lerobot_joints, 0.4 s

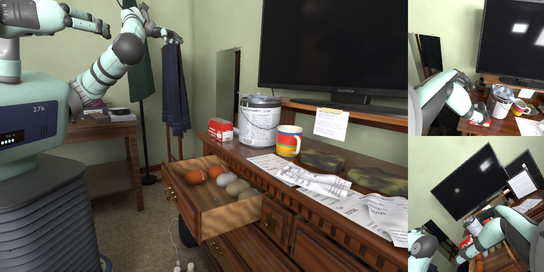R joints 74 46 3 114 -107 77 -120, 506 -78 562, -31 94 -10, 95 32 2, 81, tips 13 -10 103, 18 89 104, 3 90 105. L joints 135 16 59 120 55 142 115, 441 445 607, 76 -22 -61, -32 -95 -5, 23, tips 13 -15 92, 14 -63 91, 5 -37 61. Torso joints 94. Camera 848 -377 486, -33 90 -29, 94 34 -1
{"right_j1.pos": 74.1, "right_j2.pos": 46.0, "right_j3.pos": 2.9, "right_j4.pos": 113.6, "right_j5.pos": -107.2, "right_j6.pos": 77.2, "right_j7.pos": -119.8, "right_grip.pos": 100, "right_thumb_x.pos": 12.6, "right_thumb_y.pos": -10.3, "right_thumb_z.pos": 103.3, "right_index_x.pos": 17.8, "right_index_y.pos": 89.0, "right_index_z.pos": 104.3, "right_middle_x.pos": 3.4, "right_middle_y.pos": 89.6, "right_middle_z.pos": 105.3, "left_j1.pos": 135.1, "left_j2.pos": 16.3, "left_j3.pos": 58.9, "left_j4.pos": 119.9, "left_j5.pos": 54.5, "left_j6.pos": 142.4, "left_j7.pos": 115.0, "left_grip.pos": 28, "left_thumb_x.pos": 13.1, "left_thumb_y.pos": -14.7, "left_thumb_z.pos": 91.9, "left_index_x.pos": 13.5, "left_index_y.pos": -63.1, "left_index_z.pos": 91.2, "left_middle_x.pos": 5.2, "left_middle_y.pos": -36.9, "left_middle_z.pos": 61.0, "t1.pos": 93.8}

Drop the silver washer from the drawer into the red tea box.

{"right_j1.pos": 74.6, "right_j2.pos": 46.1, "right_j3.pos": 2.9, "right_j4.pos": 113.6, "right_j5.pos": -107.2, "right_j6.pos": 77.4, "right_j7.pos": -119.6, "right_grip.pos": 100, "right_thumb_x.pos": 12.6, "right_thumb_y.pos": -10.3, "right_thumb_z.pos": 103.3, "right_index_x.pos": 17.8, "right_index_y.pos": 89.0, "right_index_z.pos": 104.3, "right_middle_x.pos": 3.4, "right_middle_y.pos": 89.6, "right_middle_z.pos": 105.3, "left_j1.pos": 130.2, "left_j2.pos": 13.8, "left_j3.pos": 64.4, "left_j4.pos": 110.7, "left_j5.pos": 64.0, "left_j6.pos": 137.8, "left_j7.pos": 113.1, "left_grip.pos": 24, "left_thumb_x.pos": 13.1, "left_thumb_y.pos": -14.7, "left_thumb_z.pos": 90.8, "left_index_x.pos": 13.4, "left_index_y.pos": -62.5, "left_index_z.pos": 91.6, "left_middle_x.pos": 4.8, "left_middle_y.pos": -36.2, "left_middle_z.pos": 63.0, "t1.pos": 92.3}
